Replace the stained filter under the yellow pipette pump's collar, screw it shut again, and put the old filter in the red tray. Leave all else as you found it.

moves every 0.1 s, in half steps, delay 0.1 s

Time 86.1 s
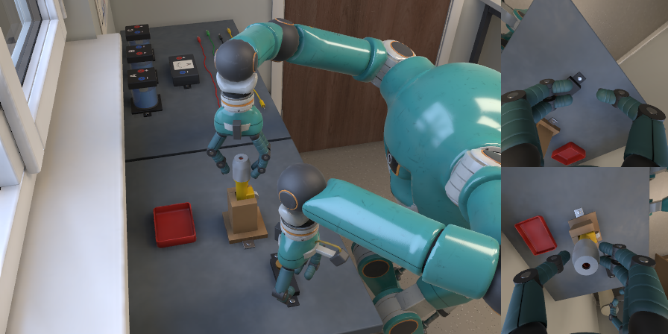C539 R490654439500600500600500495042t500470645i512529647m488529647e511617506 L515677383501600502447503416031t500525630i512477631m488476631e576620340

Rt500504500i500495500m500496500
R500500500500502500500t500505500m500495500
Rt500505500i500494500m500495500
R500500500500504500500t500505500i500494500m500495500
R500500500500508500500t500501500i500499500m500495500
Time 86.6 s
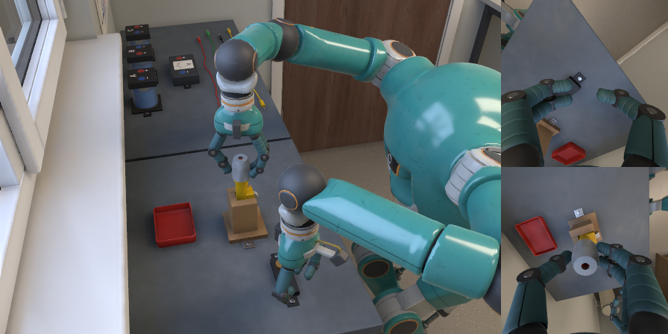C539 R490654439500600500600500493033t500474646i512525647m488524647e511617506 L515677383501600502447503416031t500525630i512477631m488476631e576620340

R500500500500524500500i500499500m500499500
R500500500500546500500t500509497i500493498m500494498
R500500502500572500500t500517494i500487496m500489496e504488506
R500500502500590502500t500520493i500485495m500487496
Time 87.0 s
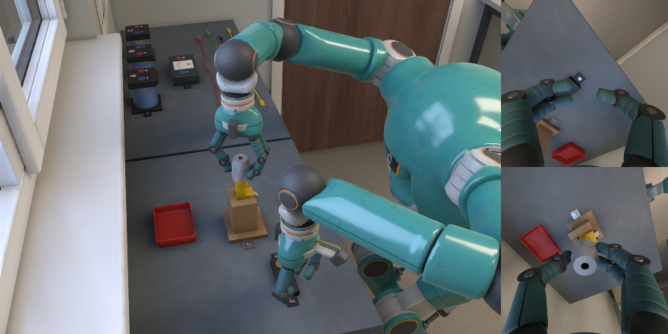C539 R490654439500600500595500469030t500475645i512523647m488522646e511617506 L515677383501600502447503416031t500525630i512477631m488476631e576620340

R500500502500598502500t500518494i500485495m500487496
R502500502498602500500i500484495m500486496e502490508
R502500500498602500500t500518493
R502498500500602500500t500519493i500483494m500486495
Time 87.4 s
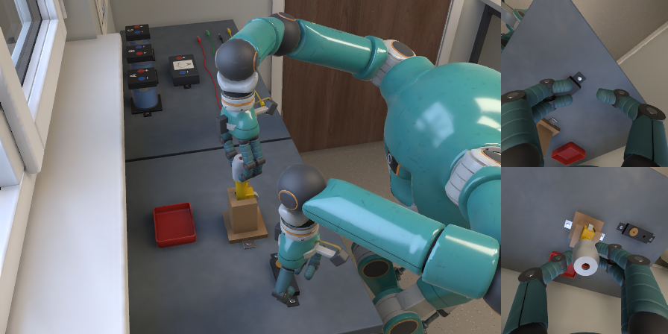C539 R490654439500600500550500413028t500477645i512523647m488522646e512615507 L515677383501600502447503416031t500525630i512477631m488476631e576620340

R502500500500602500500e506486502
R502500500500600500500m500485495
R502498500500600500500t500520492
R502498498500602500500i500483494e506488498
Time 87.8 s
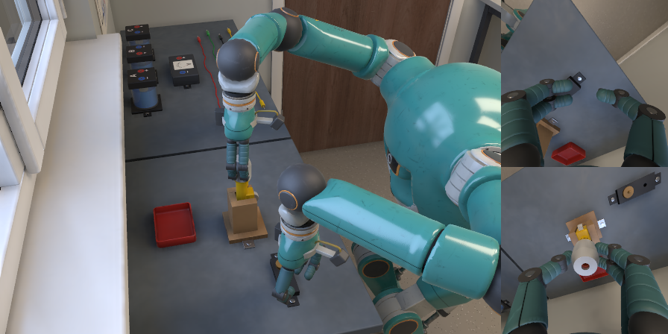C539 R490654439500600500478500402028t500477645i512522647m488521646e513612508 L515677383502600502447503416031t500525630i512477631m488476631e576620340

R502500498500602500500t500521492i500482494
R502500498498602500500e508482502
R500500498498600500500
R500500498500598500500
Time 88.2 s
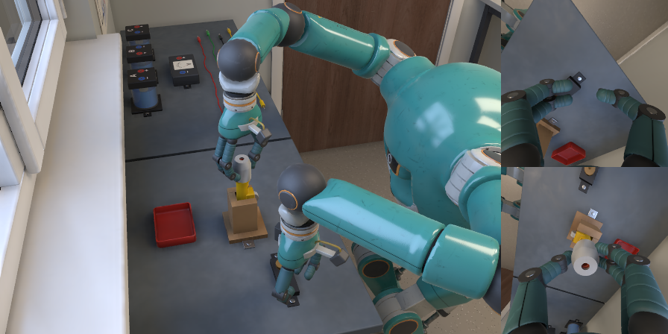C539 R491654439500600500417500444028t500477645i512522647m488521646e514609508 L515677383501600502447503416031t500525630i512477631m488476631e576620340

R500500498500582500500
R500498498500564500500
R500498498500554500500e508488498
R500500498500552500500
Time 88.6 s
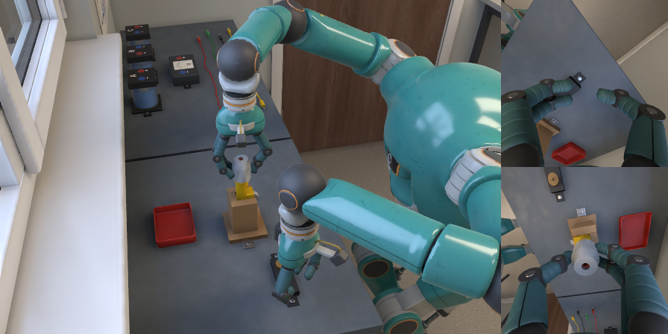C539 R491654439500600500400500497028t500477645i512522647m488521646e515608508 L515677383502600502447503416031t500525630i512477631m488476631e576620340

R500500498500550500500
R500500498500550500500
R500500498500552500500
R500500498498550500500e506488500
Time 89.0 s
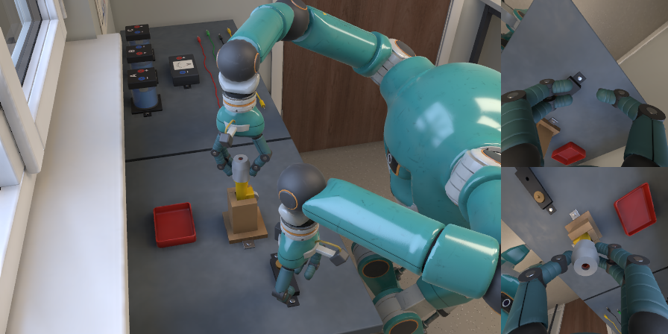C539 R491654439500600500406500534028t500477645i512522647m488522646e516606507 L515677383501600502447503416031t500525630i512477631m488476631e576620340

R500500496498538502500
R500500496500526502500
R500500496500520500500
R500500500500498500500t500520492i500483494m500483494
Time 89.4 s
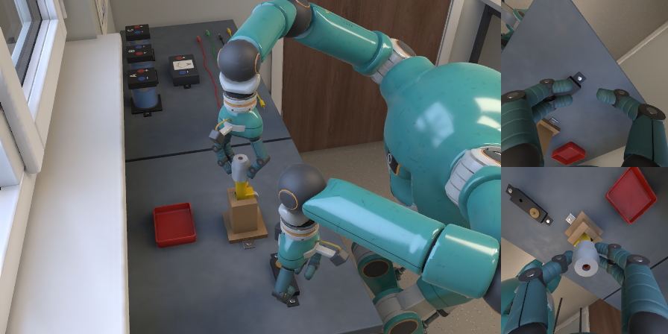C539 R491654439500600500417500556028t500477645i512522646m488523646e517604507 L515677383501600502447503416031t500525630i512477631m488476631e576620340

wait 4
Rt500517494i500486495m500485495
Rt500507498i500494498m500494498
Rt500499500i500501500m500501500
Rt500498500i500502500m500502500
Rt500497500i500503500m500503500
Rt500497500i500504500m500504500
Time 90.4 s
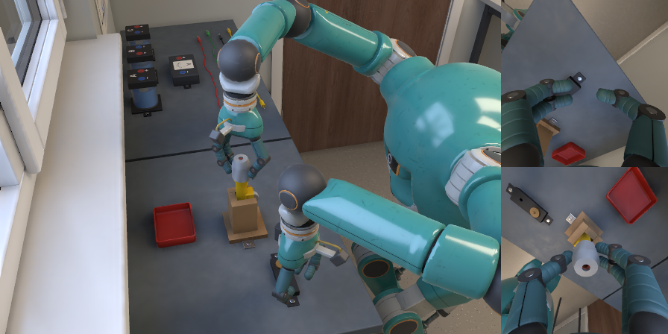C539 R491654439500600500416500554033t500475645i512524647m488525647e517604507 L515677383501600502447503416031t500525630i512477631m488476631e576620340

Rt500490500i500511500m500510500
Rt500482500i500518500m500517500
Rt500476500i500523500m500523500
Rt500481500i500519500m500519500
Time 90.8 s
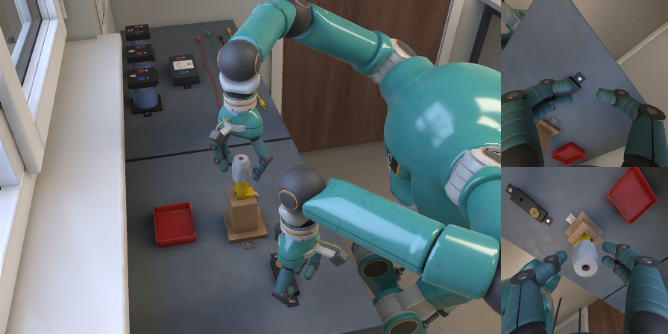C539 R491654439500600500416500554059t500461645i512538647m488538647e517604507 L515677383501600502447503416031t500525630i512477631m488476631e576620340

hold
hold
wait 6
R500498500
R500488500
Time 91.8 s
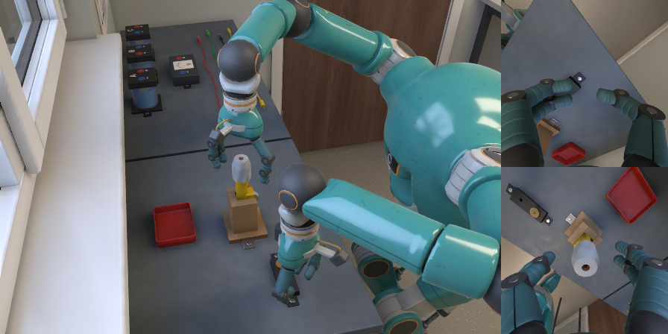C539 R491654439499600500416500554089t500446645i512553647m488553647e517604507 L515677383501600502447503416031t500525630i512477631m488476631e576620340

R500476500
R500458498 L497502510
R500442500 L495504522
R499430516 L492506538
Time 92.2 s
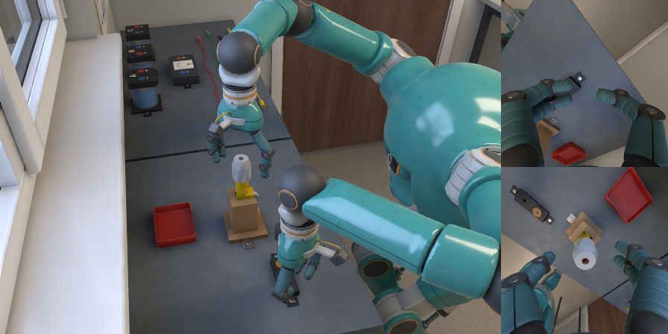C539 R491649439500600500416500554089t500446645i512553647m488553647e518603506 L515677384501600502447503415031t500525630i512477631m488476631e576620340

R500426538e517466519 L489508551
R496446568e507468554 L486512565
R495472592e495478588 L486514573
R494490604e492488604 L486518569
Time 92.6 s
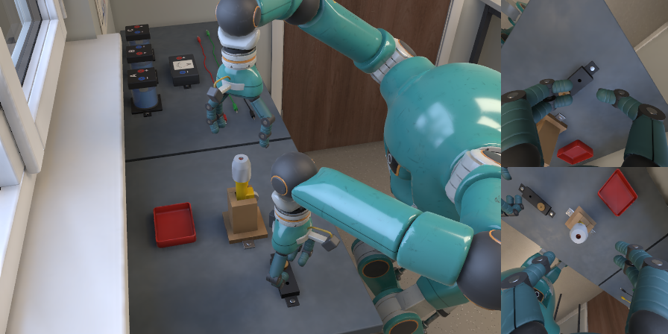C539 R491635446499600500416500554089t500446645i512553647m488553647e521597511 L513679394501600502447503415031t500525630i512477631m488476631e568618344

R496492604e496494602 L487524557
R497494600e501498594 L492530536
R497494598e505502586 L497532516
R497494590e510504577 L500532504
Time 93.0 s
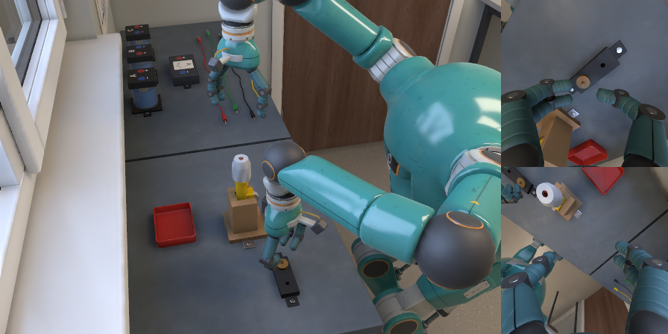C539 R490633468499600499416500554089t500446645i512553647m488553647e521595533 L510684406501600502447502416031t500525630i512477631m488476631e558617349

R498494578e510506565 L500528500
R499494562e509504551 L500522498
R497496552e508504538 L500518500
R498496540 L500516500
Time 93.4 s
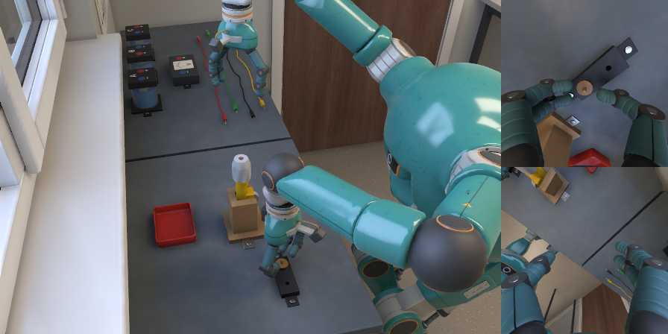C539 R489632484499600499416500554089t500446645i512553647m488553647e523596548 L510690407501600502447503415031t500525630i512477631m488476631e557619349

R498498528 L500512500
R499498514 L500506500
hold
hold
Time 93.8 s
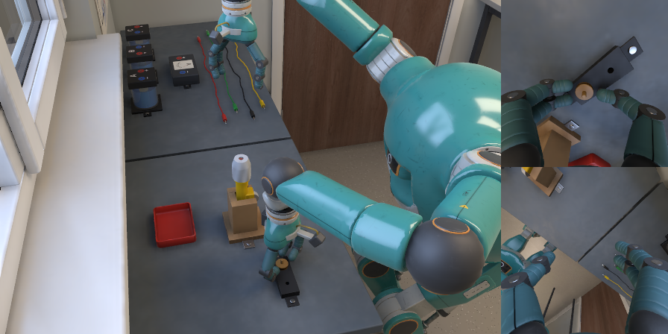C539 R489632492499600500416500554089t500446645i512553647m488553647e524597553 L510693407501600502447503415031t500525630i512477631m488476631e556620349

Lt500495500i500503500m500503500
Lt500493500i500506500m500505500
Lm500505500
Li500506500m500505500
Lt500503500i500506500m500505500
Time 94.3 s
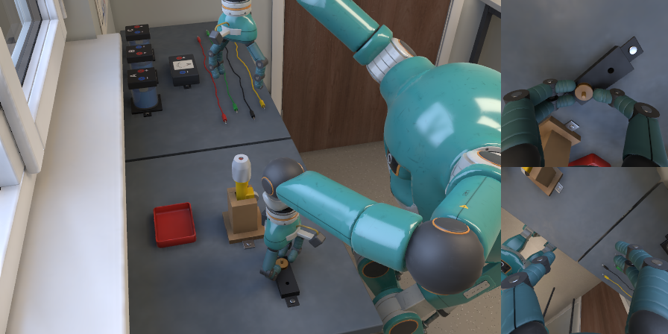C539 R489632492499600500416500554089t500446645i512553647m488553647e524597553 L510693407501600502447503416021t500519630i512481631m488480631e556620349

Li500506500m500505500
Li500500499m500505499
Lm500505500
Lm500505500
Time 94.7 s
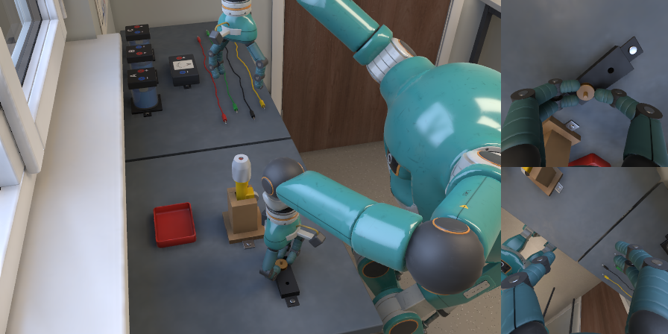C539 R489632492499600500416500554089t500446645i512553647m488553647e524597553 L510693407501600502447503415019t500522630i512486631m488486631e556620349

Lt500496499i500502499m500501499
Lt500492497i500506498m500504497
Lt500489495i500509496m500506495
Lt500491496i500508497m500507496
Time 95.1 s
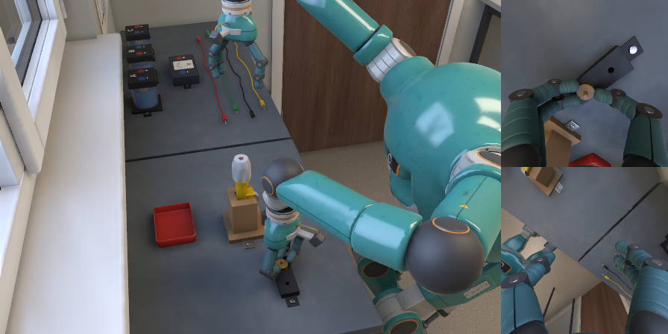C539 R489632492499600500416500554089t500446645i512553647m488553647e524597553 L510693407501600502447503416017t500520629i512486630m488487631e556620349

Lt500490495i500509496m500508495
L500498500
L500494500
L500492500
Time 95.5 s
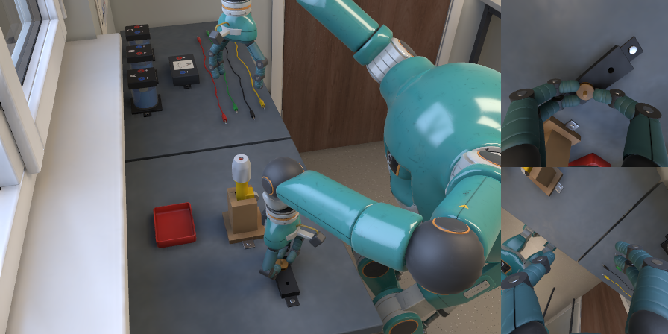C539 R489632492499600500416500554089t500446645i512553647m488553647e524597553 L510693407501600502447503415016t500520629i512485631m488487631e556620349

L500490500
L500488500
L500490498
hold
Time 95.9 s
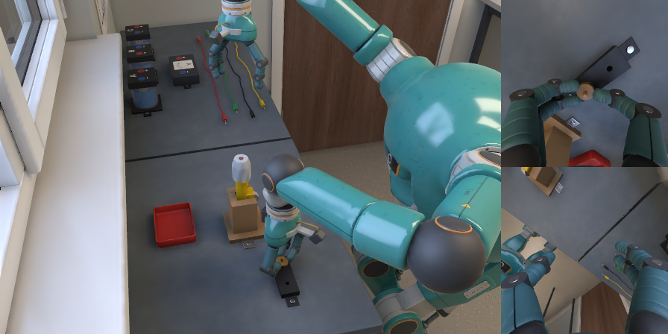C539 R489632492499600500416500554089t500446645i512553647m488553647e524597553 L510691407501600502447503415016t500520629i512486631m488487631e557619349

L500500500
hold
hold
L500490500t500492496i500508496m500507496
L500476500t500493497
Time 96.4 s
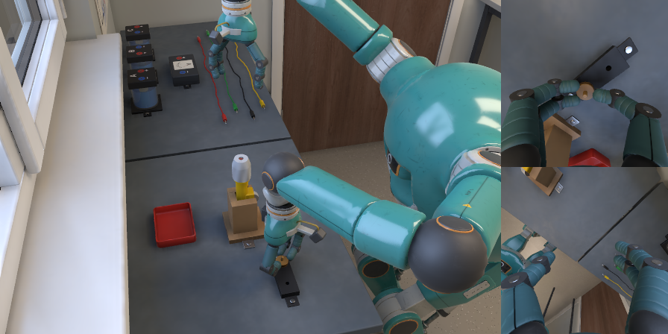C539 R489632492499600500416500554089t500446645i512553647m488553647e524597553 L510690407501600502447503415016t500520629i512486631m488487631e557619349

L498458500m500506497
L496442500500498502500i500507496
L474440499t500494497e499474512
L446446497500498502500m500505497
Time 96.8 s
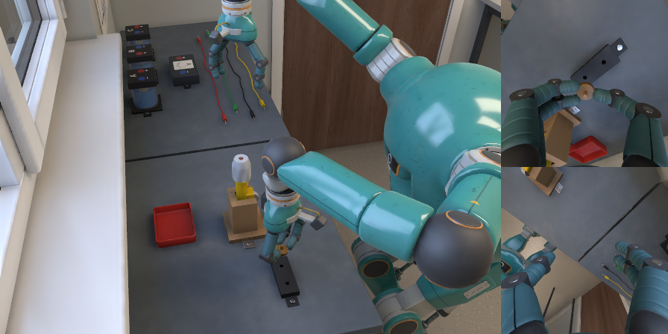C539 R489632492499600500416500554089t500446645i512553647m488553647e524597553 L509680407500600502447502415016t500520629i512486631m488487631e558617349

L420466496498496502500
R500502500500500498500 L406488497498496504500
L400500501500496504500
L398500504500496504500t500493497i500508496m500506497
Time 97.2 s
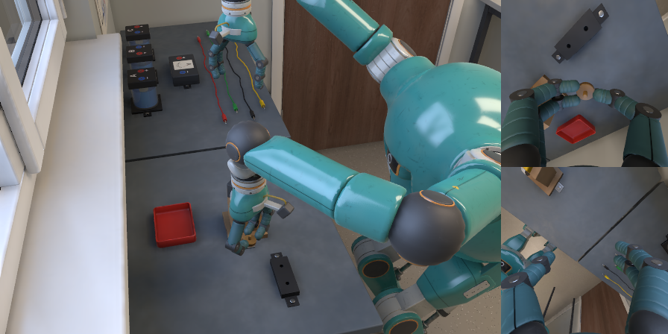C539 R489632492500600500416500554089t500446645i512553647m488553647e524597553 L494674406499600502449501414016t500520629i512486631m488487631e551614356

L399500518498498504500t500492496i500509495m500507496
L404502535498498506500
L415502553500496506500e444504579
L424500566500496506500
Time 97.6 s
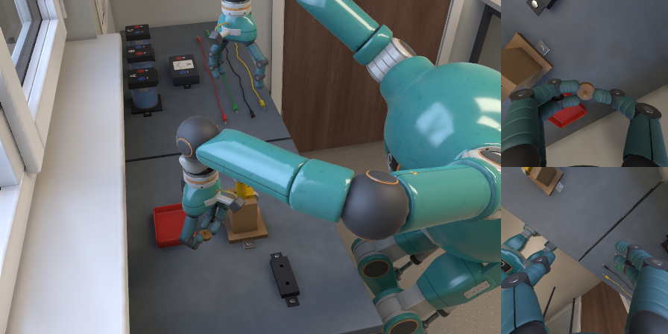C539 R489632492500600500416500554089t500446645i512553647m488553647e524597553 L471674411497600501451500413016t500520629i512486631m488487631e538617369

L436498575
L446502579498498504500
L456502576500496506500
L462504566500496506500t500494498i500507496m500505498
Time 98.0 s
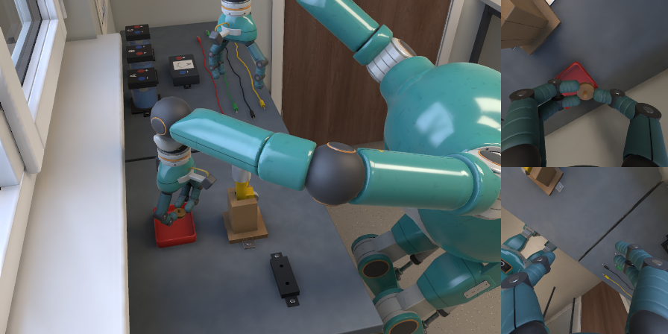C539 R489632492500600500416500554089t500446645i512553647m488553647e524597553 L457674427495600501453498412016t500520629i512486631m488487631e527619389

L471514549
L480526535500498502500
L489528519500498502500
L496524506
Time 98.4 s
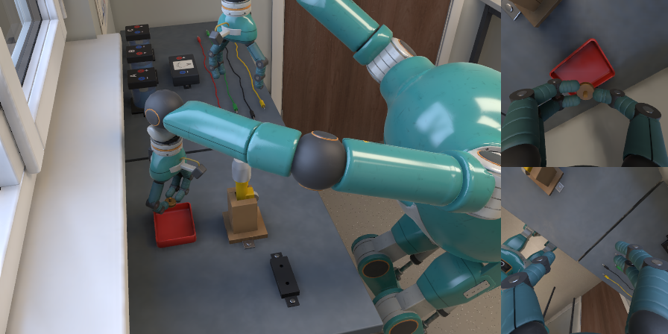C539 R489632492500600500416500554089t500446645i512553647m488553647e524597553 L452678437492600500455497411016t500520630i512486631m488487631e523623402

L500514500500500502500
hold
hold
L500510498
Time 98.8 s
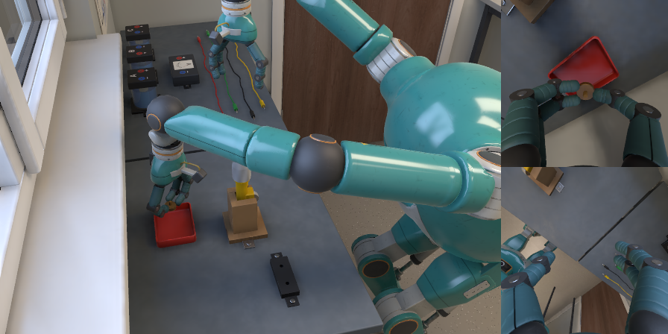C539 R489632492500600500416500554089t500446645i512553647m488553647e524597553 L452680437491600500455496411016t500520630i512486631m488487631e522624402

L500524498
L500538498
L502540498
L502534498
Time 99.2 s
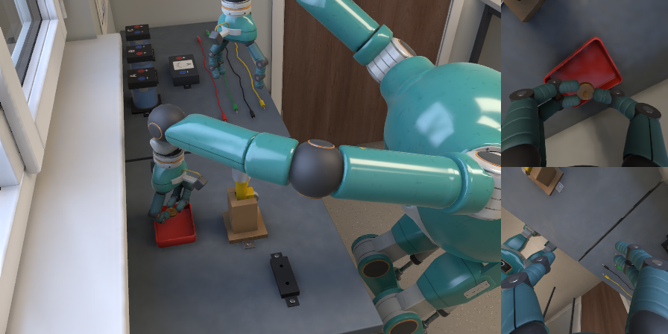C539 R489632492500600500416500554089t500446645i512553647m488553647e524597553 L452686437491600500455496411016t500520630i512486631m488487631e522626401

L500526500
L500514502
hold
L500500500
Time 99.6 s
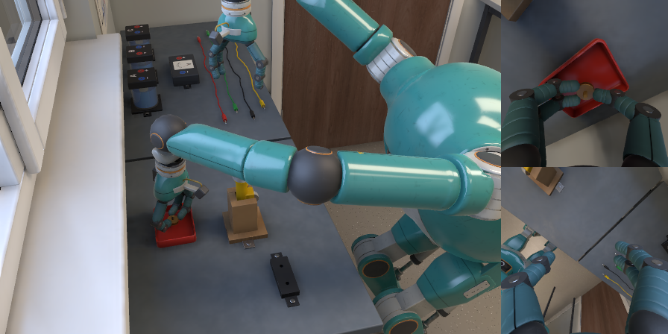C539 R489632492500600500416500554089t500446645i512553647m488553647e524597553 L452690437491600500455496411016t500520630i512486631m488487631e522628400

hold
Lt500496498i500506497m500503498
Lt500499499i500502499m500501499
Lt500501500i500499500m500499500
Lt500502500i500498500m500498500
Lt500504500i500496500m500496500
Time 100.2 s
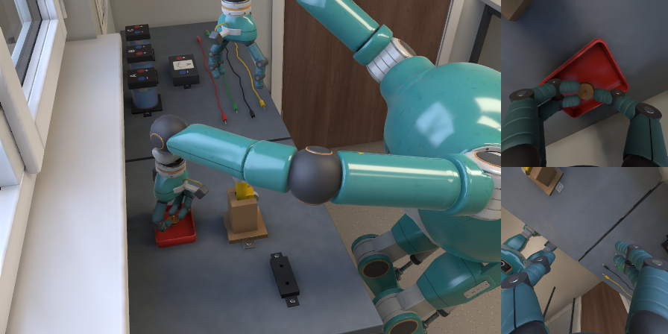C539 R489632492500600500416500554089t500446645i512553647m488553647e524597553 L452691437491600500455496411017t500520630i512485631m488487631e522628400

Lt500505500i500494500m500493500
Lt500512500i500486500m500484500
Lt500511502i500485501m500483501
Lt500508501m500488501
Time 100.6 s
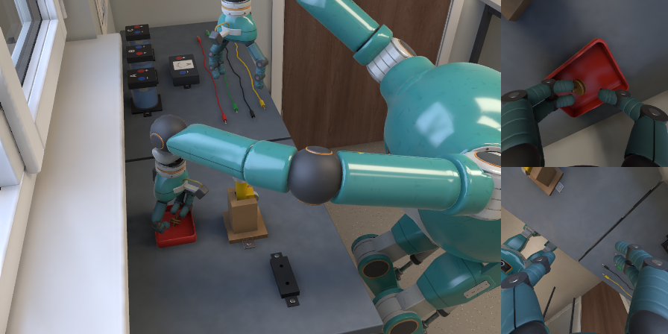C539 R489632492500600500416500554089t500446645i512553647m488553647e524597553 L452690437491600500455496411037t500529630i512475631m488476631e522628400

Lt500503501
hold
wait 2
L500498500
L500496500
